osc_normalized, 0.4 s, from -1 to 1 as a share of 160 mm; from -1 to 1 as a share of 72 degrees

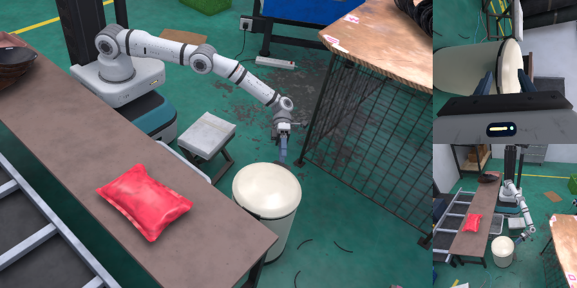R 865 165 384, 60 -72 -35, 16 -32 93, 54. Camera 1297 -762 1403, -45 55 -70, 73 68 6

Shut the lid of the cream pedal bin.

[-0.180, 0.215, 0.354, 0.003, 0.004, 0.003, -0.82]
